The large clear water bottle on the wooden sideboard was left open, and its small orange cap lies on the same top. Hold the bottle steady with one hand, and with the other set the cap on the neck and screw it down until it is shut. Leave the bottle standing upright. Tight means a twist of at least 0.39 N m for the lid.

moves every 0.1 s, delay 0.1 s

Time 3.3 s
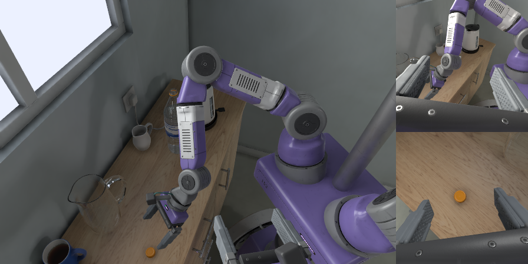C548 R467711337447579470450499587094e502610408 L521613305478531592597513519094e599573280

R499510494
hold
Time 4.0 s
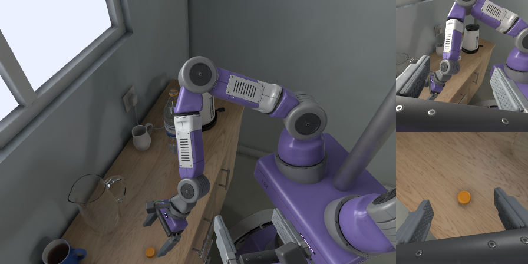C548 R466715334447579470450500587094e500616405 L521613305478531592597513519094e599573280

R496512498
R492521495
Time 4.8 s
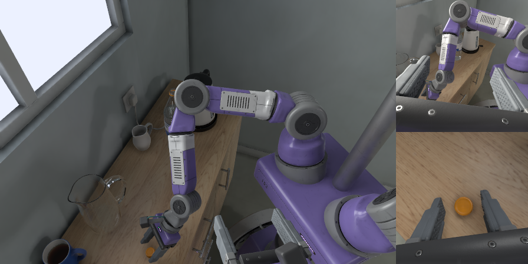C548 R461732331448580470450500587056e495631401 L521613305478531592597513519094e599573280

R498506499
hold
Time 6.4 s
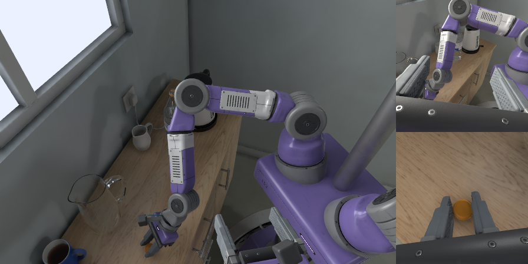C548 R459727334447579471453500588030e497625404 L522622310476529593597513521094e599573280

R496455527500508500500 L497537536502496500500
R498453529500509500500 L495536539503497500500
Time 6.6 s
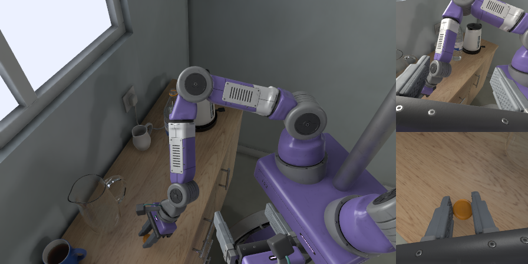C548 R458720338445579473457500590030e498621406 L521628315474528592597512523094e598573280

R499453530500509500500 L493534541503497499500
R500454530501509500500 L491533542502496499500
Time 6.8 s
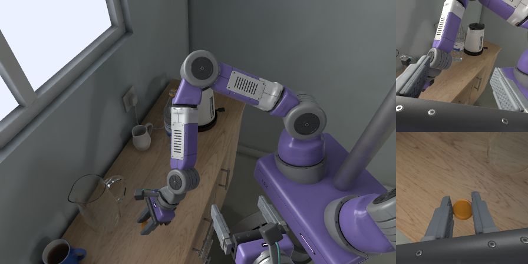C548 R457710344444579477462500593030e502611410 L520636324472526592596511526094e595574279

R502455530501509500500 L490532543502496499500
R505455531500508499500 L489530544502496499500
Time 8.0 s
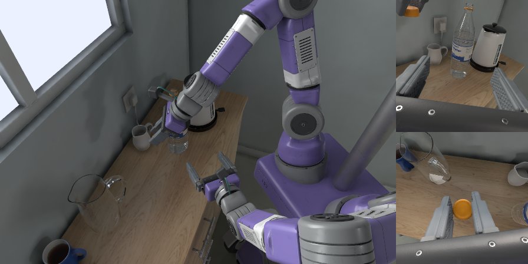C548 R468658395439579502502500600030e562567419 L503676384458516590591504542094e544608292

R518485550500508499500 L483526544503495500500
R518488551500508500500 L483526544503495500500
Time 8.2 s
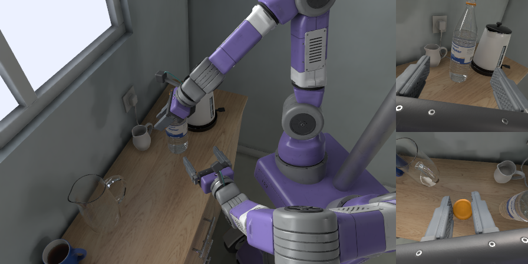C548 R472654406439579505508500600030e570565418 L500681393456514589590502544094e538615300

R518492551500508500500 L483526544502496500500
R519495551500507500500 L483527544502497500500
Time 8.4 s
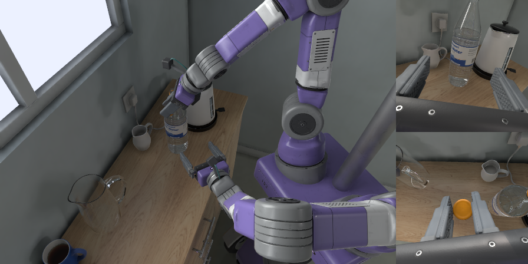C548 R476652417440579509515500599030e576565418 L497687403454512588588501547094e534623308

R518498548500505500500 L483526540502497500500
R516500544500503499500 L485524534
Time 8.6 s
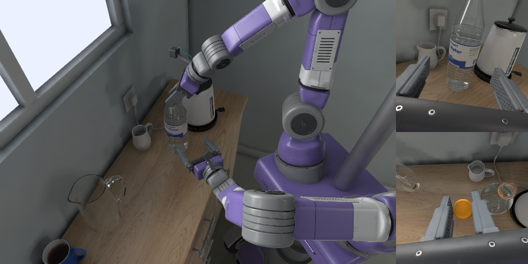C548 R480651428440579511520501598030e580566420 L493694412452512587588500548094e532631316

R512500534501502499500 L488518525501498500500
R508500522 L492512516
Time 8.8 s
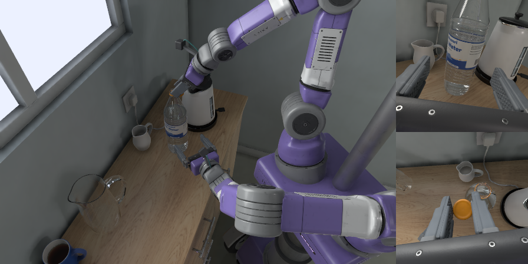C548 R482651435440579512521501598030e582566422 L491697418452511587587500549094e531634320

R504500511501501500500 L495506507
R502500504 L497502502
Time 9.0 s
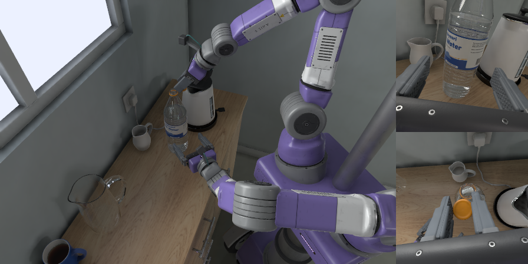C548 R484651441441579513522500598030e583567423 L489701422451511586587500550094e531638324

hold
L499500500
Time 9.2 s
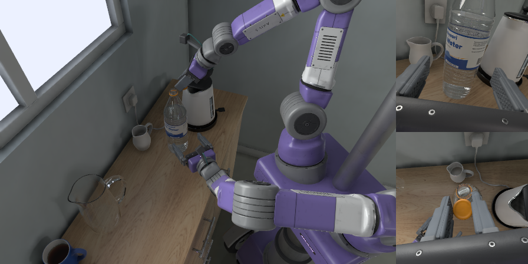C548 R484651441441579514522500597030e583567423 L489701422451511586587500550094e531638324

hold
hold
hold
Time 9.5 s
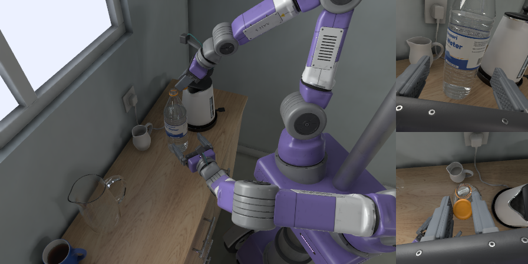C548 R484651441441579514522500597030e583567423 L489701422450511586587500550094e531638324

hold
L499499500
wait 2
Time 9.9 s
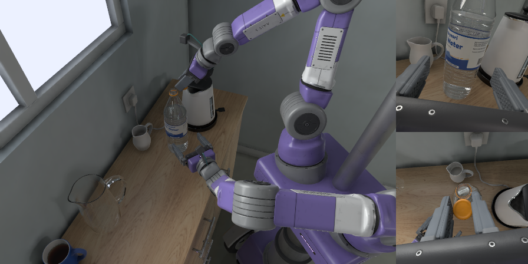C548 R484651441441579514522500597030e583567423 L489701422450511586587500550094e531638324

hold
L500500502
L500500505
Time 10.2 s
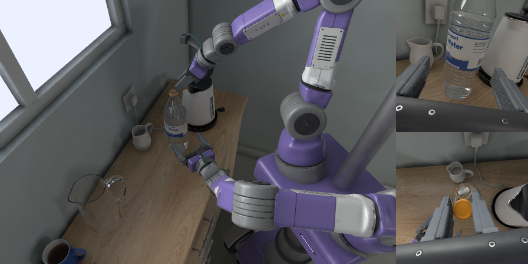C548 R484651441441579514522500597030e583567423 L488701422450511586587500550094e531638324

L499501511
L497501516
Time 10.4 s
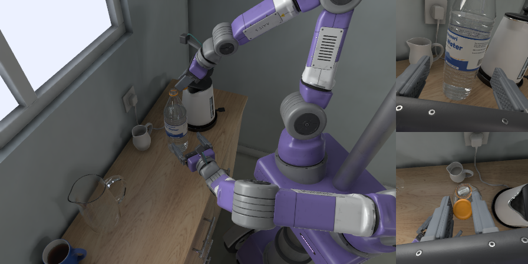C548 R484651441441579514522500597030e583567423 L488701423450510586587500550094e531638325

L492500522
L487500526
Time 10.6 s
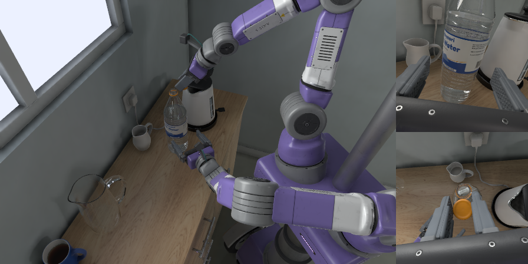C548 R484651441441579514522500597030e583567423 L488701426451510586587500550094e531639328

L485500529
L485500530
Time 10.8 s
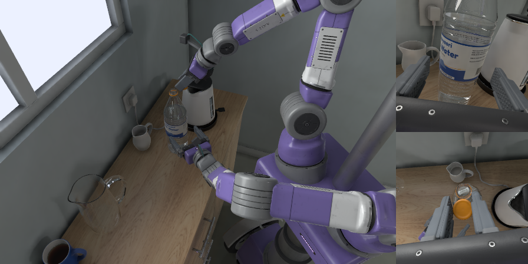C548 R484651441441579514522500597030e583567423 L485701432451510586587500550094e532641332

L484500529
L484500528
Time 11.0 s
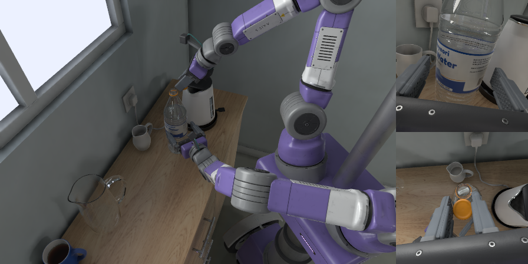C548 R484651441441579514522500597030e583567423 L480701440451510586587500550094e534646340

L488500522
L492500515
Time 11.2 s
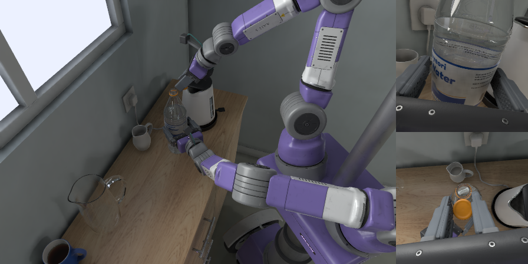C548 R484651441441579514522500597030e583567423 L477701446451510586587500550094e535649345

L496500507
hold
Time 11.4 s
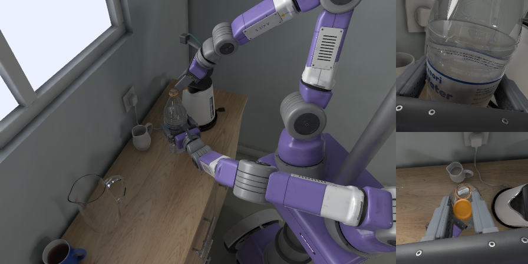C548 R484651441441579514522500597030e583567423 L476701448451510586587500550094e536650346

hold
hold
hold
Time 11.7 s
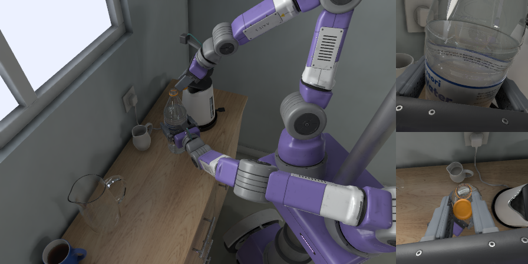C548 R484651441441579514522500597030e583567423 L476701449450511586587500550094e536650347

L500500500500500500460
L500500500500500500460
L500500500500500500460
hold
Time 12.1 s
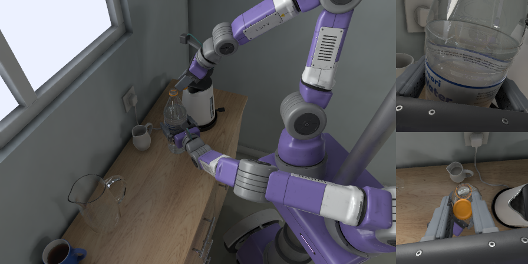C548 R484651441441579514522500597030e583567423 L476701449450511586587500550094e536650347

L500500500500500500490
L500500500500500500490
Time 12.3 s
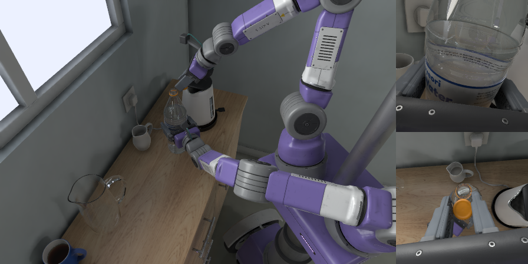C548 R484651441441579514522500597030e583567423 L476701449450511586587500550090e536650347

L500500500500500500490
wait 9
R492501502
R485502505
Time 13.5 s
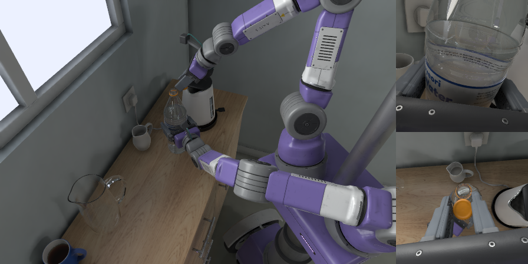C548 R484651441441579514522500597030e583567423 L476701449450511586587500550090e536650347

R482504506
R483505505
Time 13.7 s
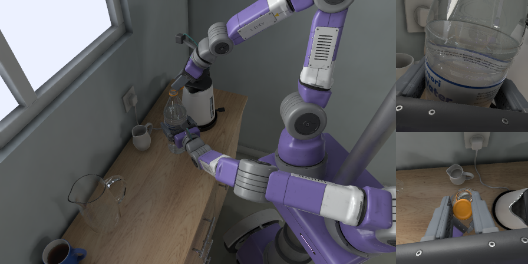C548 R480652443441580514522500597030e580567424 L476701449450511586587500550090e536650347

R487506504
R492506503
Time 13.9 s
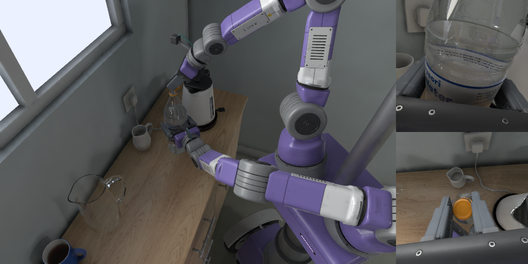C548 R477653443441580514522500597030e575567425 L476701449450511586587500550090e536650347

R496506501
R499505500
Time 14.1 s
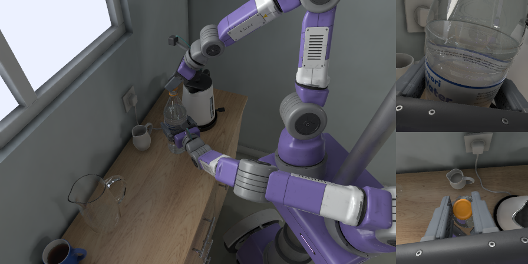C548 R475655444441579514522500597030e572567425 L476701449450511586587500550090e536650347

R500504500
R500504500
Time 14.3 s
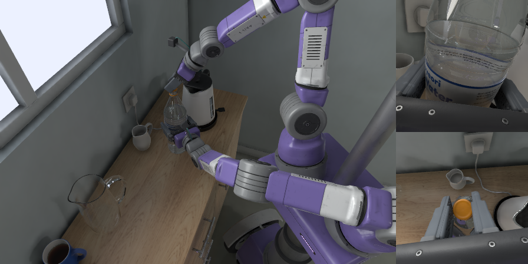C548 R475655444441579514522500597030e572567425 L476701449450511586587500550090e536650347

R500504500
R500503500
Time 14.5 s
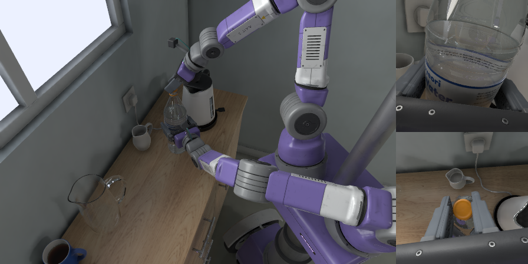C548 R475656444441579514522500597030e571567425 L476701449450511586587500550090e536650347

R500503500
R500504500
